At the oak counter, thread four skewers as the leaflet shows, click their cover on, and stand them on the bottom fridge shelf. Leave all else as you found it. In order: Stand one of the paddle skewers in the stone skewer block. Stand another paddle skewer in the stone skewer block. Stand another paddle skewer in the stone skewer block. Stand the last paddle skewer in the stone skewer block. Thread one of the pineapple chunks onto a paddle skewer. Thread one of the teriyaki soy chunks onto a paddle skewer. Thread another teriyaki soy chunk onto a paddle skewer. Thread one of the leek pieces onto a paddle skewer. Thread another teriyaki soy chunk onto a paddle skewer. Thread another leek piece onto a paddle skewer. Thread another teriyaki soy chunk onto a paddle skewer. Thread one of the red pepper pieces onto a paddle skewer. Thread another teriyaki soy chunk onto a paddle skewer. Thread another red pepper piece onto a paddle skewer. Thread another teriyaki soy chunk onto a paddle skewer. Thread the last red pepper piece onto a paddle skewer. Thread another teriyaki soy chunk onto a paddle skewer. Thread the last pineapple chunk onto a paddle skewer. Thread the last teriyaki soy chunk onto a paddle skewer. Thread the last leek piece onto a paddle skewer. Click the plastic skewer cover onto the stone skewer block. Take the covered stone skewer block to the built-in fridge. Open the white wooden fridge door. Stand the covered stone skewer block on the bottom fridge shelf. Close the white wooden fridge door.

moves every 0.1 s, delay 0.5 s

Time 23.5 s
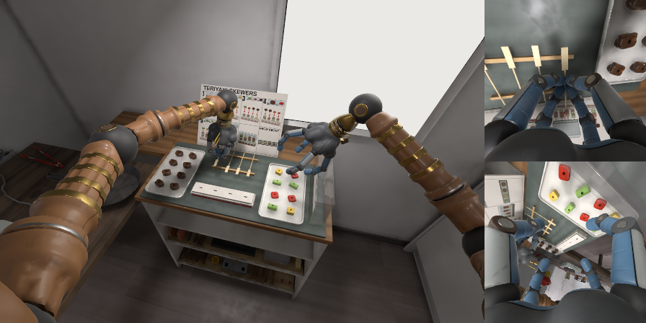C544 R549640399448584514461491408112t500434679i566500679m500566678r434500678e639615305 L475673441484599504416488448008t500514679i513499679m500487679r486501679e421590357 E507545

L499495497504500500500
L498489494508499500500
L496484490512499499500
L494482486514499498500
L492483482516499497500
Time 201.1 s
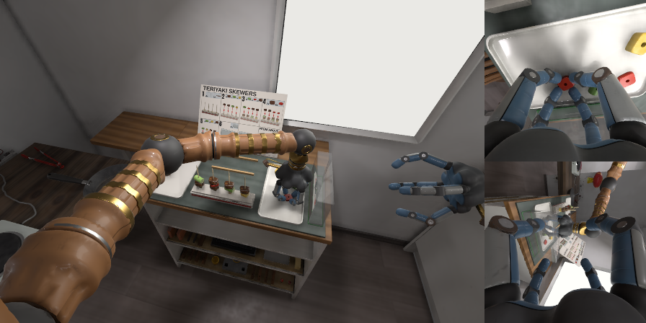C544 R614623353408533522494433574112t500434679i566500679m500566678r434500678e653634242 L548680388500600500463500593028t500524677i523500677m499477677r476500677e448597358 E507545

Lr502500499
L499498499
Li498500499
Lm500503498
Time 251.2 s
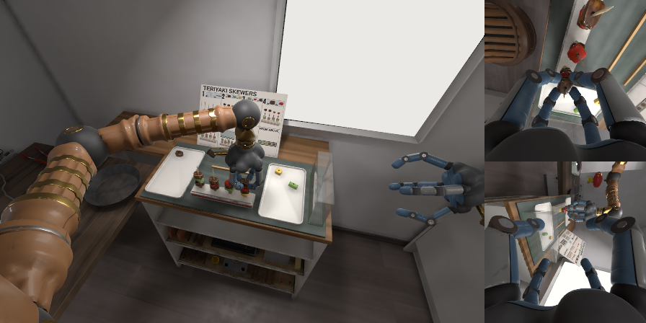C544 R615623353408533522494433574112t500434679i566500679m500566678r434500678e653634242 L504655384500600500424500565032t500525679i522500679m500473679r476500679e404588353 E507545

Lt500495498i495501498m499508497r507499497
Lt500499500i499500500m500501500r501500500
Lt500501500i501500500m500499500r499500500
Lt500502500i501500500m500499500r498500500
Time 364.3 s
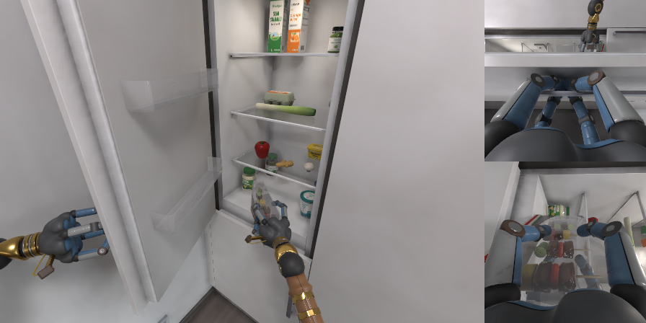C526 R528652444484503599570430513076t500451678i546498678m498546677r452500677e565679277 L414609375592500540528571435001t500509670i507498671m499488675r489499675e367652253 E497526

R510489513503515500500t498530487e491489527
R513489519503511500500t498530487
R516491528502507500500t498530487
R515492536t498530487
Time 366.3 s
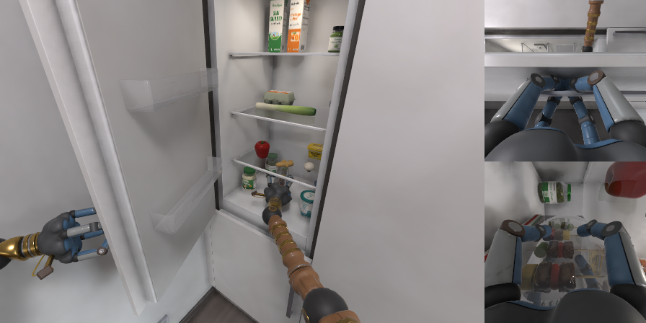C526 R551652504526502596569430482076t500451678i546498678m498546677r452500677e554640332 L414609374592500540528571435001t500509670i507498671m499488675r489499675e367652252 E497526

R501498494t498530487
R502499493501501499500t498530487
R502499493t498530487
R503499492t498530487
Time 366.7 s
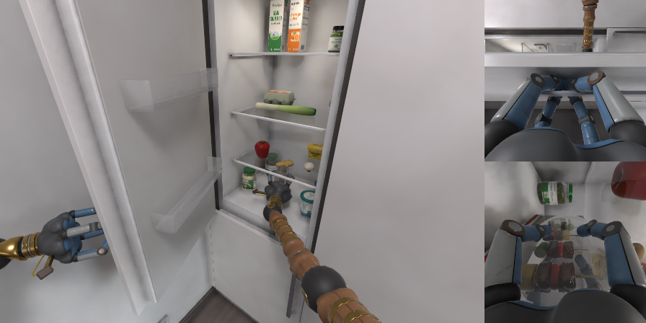C526 R552653509526502596569430482076t500451678i546498678m498546677r452500677e553628339 L414609374592500540528571435001t500509670i507498671m499488675r489499675e367652252 E497526

R504498492500500501500t498530487
Rt498530487
Rt498530487i463523480
Rt498530487
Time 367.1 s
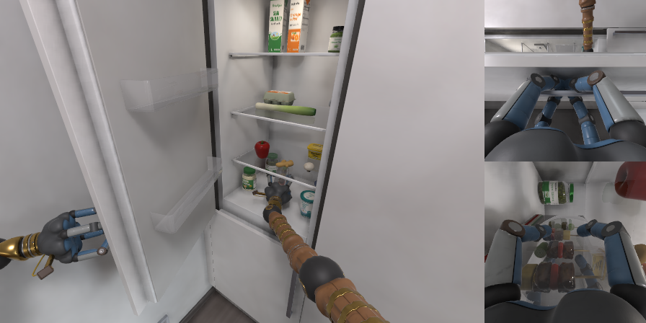C526 R552655510527500596568429481076t500451678i546498678m498546677r452500677e552623342 L414609374592500540528571435001t500509670i507498671m499488675r489499675e367652252 E497526

R502494493500500501500t498530487
Rt498530487
Rt498530487
Rt498530487
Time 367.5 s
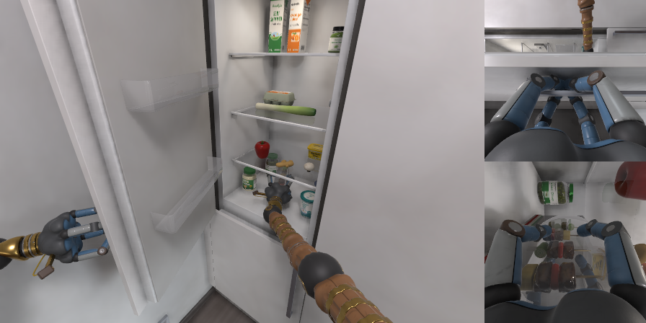C526 R553655510526500596569430481076t500451678i546498678m499547677r453500677e552621343 L414609375592500540528571435001t500509670i507498671m499488675r489499675e367652252 E497526

R502493493500500501500t498530487
Rt498530487
Rt498530487 Li477501482
Rt498530487 Lt500490493
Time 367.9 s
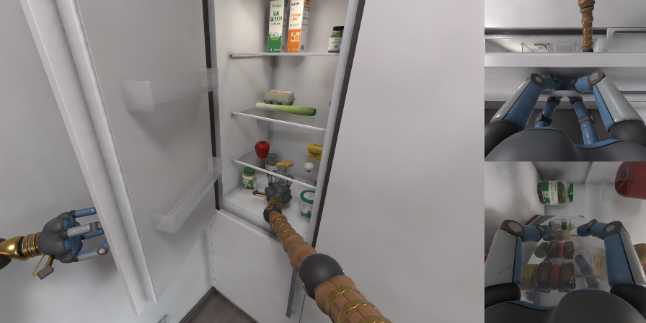C526 R553655510526500596569430481076t500451678i546498678m499547677r452500677e552622343 L414609375592500540528571435001t500509670i507498671m499488675r489499675e367652252 E497526

R502493493500500501500t498530487 Lm500531475r530502475
Rt498530487 Li478500483r530503475
Rt498530487 Lt500491493
Rt498530487 Li479499483m499530475r529503475
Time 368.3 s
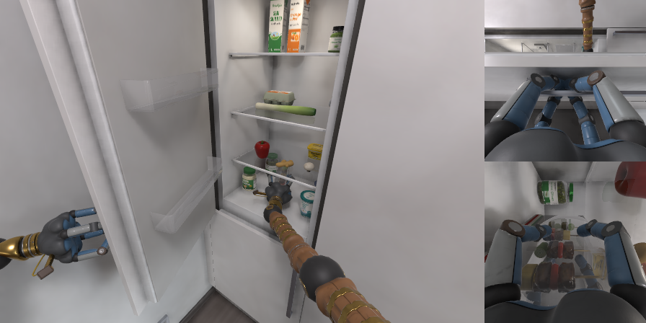C526 R553655510526500596569430481076t500451678i546498678m498546677r452500677e552623342 L414609374592500540528571435001t500509670i507498671m499488675r489499675e367652252 E497526

Rt498530487 Lt500492492r529504475
R500495493500500499500t499517494i476510491m510476491r525492490 Lr529503475
Rt500502500i498501500m501498500r502499500 Lt500491493i479500483m500530475r530502475
R501495493t500499500i501500500m500501500r499500500 Li478500483
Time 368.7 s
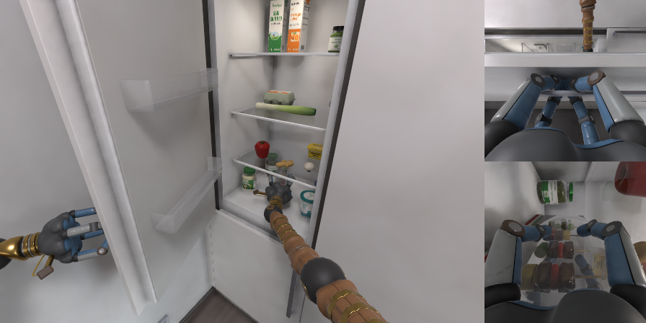C526 R553655510526500596570431481076t500451678i546498678m498546677r452500677e553624342 L414609374592500540528571435001t500509670i507498671m499488675r489499675e367652252 E497526

Rt500499500i502501500m501502500r499500500 Lt500489494m501531476
Rt500499500i502503500m501503500r499499500
Rt500499499i503503500m501503500r499499500 Li478501483
Rt500493499i511504500m502511500r492499500 Lt500489493i477501483r531501475
Rt500485500i519505501m502515501r484499501 Lm501532475
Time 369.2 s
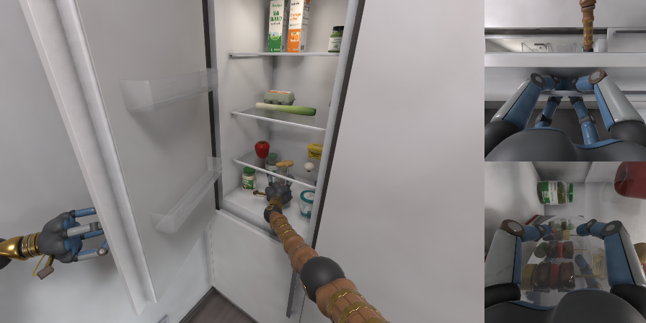C526 R553655510526500597569430481078t500449679i547496678m497547678r451500678e553623342 L414608375592499540528571435002t500510669i507498670m498489674r489500675e367652252 E497526

Rt500484500i521506500m502514501r485500500 Lt500488493i476502482m502532475
Rt500493501i511502501r491500501
Ri502500500r497500500
Rm500502500
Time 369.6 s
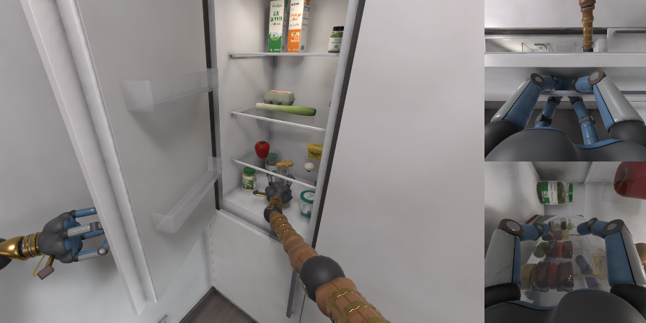C526 R553654510526500596569430481083t500447678i550496678m498550678r449500678e553623343 L414609375592499540528571435001t500509670i507498670m498488675r489499675e367652252 E497526

Rt500501500i497499500 Lm502533474r532501474
R501496493500500499500t500501500
Ri499500500
R501495493500500499500
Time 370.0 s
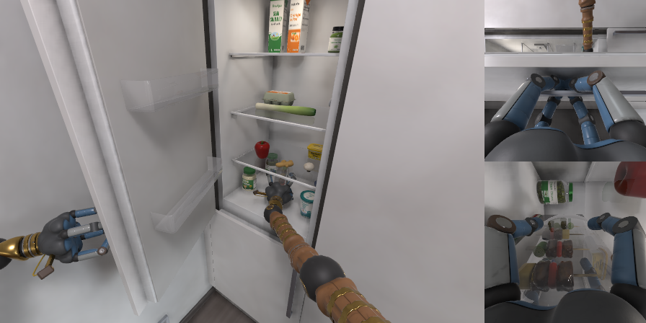C526 R553654510526500596569430481112t500432679i569501679m500564679r434500679e553623343 L414609375592500540528571435001t500508670i507498671m498488675r489499675e367652253 E497526

Re491493503
Re490492504
R496499491
R496501484
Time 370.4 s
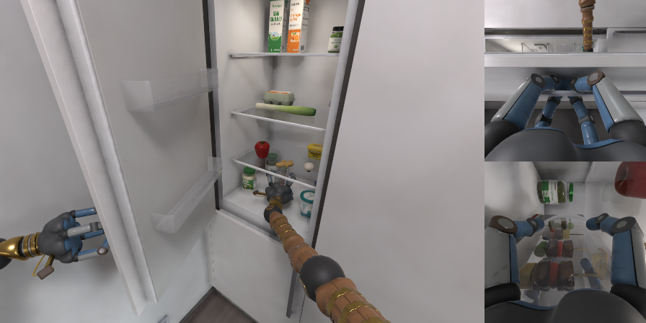C526 R553655510526500596568429481112t500434679i566500679m500565679r434500679e553623343 L414609375592500540528571435001t500508670i507498671m498488675r489498675e367652253 E497526

R495501478
R494499472
R492496469e487539470
R491496465e485536469
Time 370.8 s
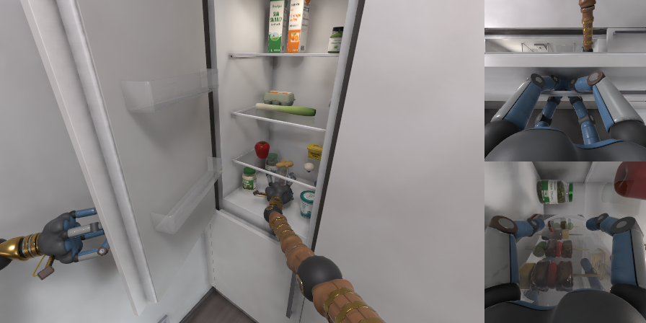C526 R553655510526500596568429481111t500434679i566500679m500565679r434500679e551623342 L414609375592500540528571435001t500508670i507498671m498488675r489498675e367652253 E497526

R490495460
R489494455501501500500
R488495453
R488495453501500500500
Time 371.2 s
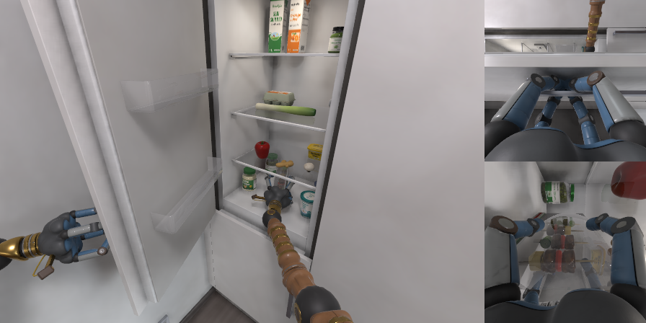C526 R551656502526501597568429482111t500434679i566500679m500565679r434500679e549638332 L414609375592500540528571435001t500508670i507498671m498488675r489498675e367652253 E497526

R488496451501495500500
R488496449501490500500
R488495447501487500500
R488494446501486500500
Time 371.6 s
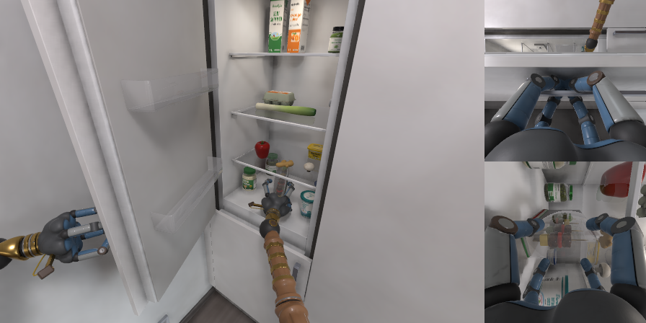C526 R546655485526501597568429482111t500434679i566500679m500565679r434500679e543656315 L414609375592500540528571435001t500508670i507498671m498488675r489498675e367652253 E497526

R488496446501486500500
R488497446501486500500
R491497449501486500500
R493498452501487500500
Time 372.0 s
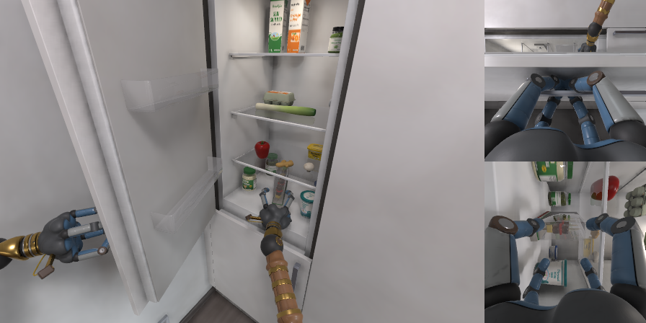C526 R541654464516501599570429490111t500434679i566500679m500565679r434500679e546670295 L414609375592500540528571435001t500508670i507498671m498488675r489498675e367652253 E497526

R496499455501488500500
R498499456501488500500
R500499457501488500500
R502499456500488501500
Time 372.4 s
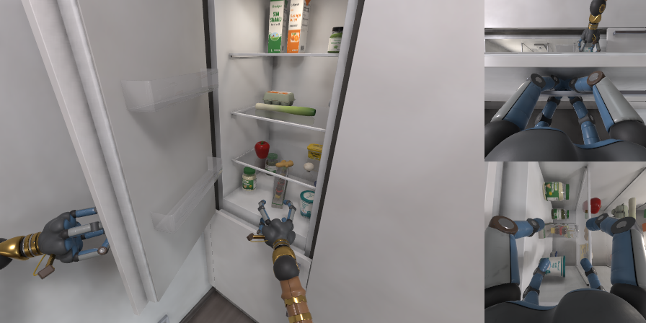C526 R535653441495501600570429504111t500434679i566500679m500565679r434500679e557680274 L414609375592500540528571435001t500508670i507498671m498488675r489498675e367652253 E497526

R505500456500488501500
R506500453501486500500
R508501449501485500500e508499464
R510500446500485501500e509497464
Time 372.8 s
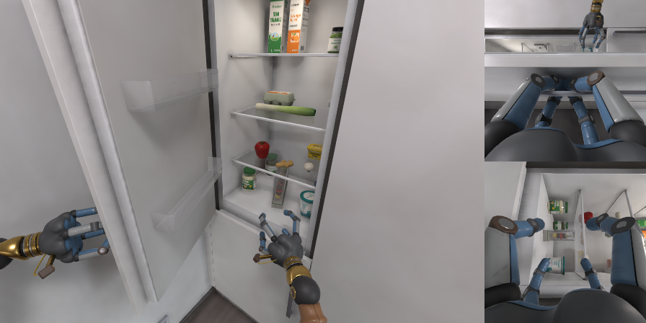C526 R534652422478501598568429516111t500434679i566500679m500565679r434500679e562683256 L414609375592500540528571435001t500508670i507498671m498488675r489498675e367652254 E497526

R510500445500485501500
R510500445501485500500
R510501445501485500500
R509501448500485501500
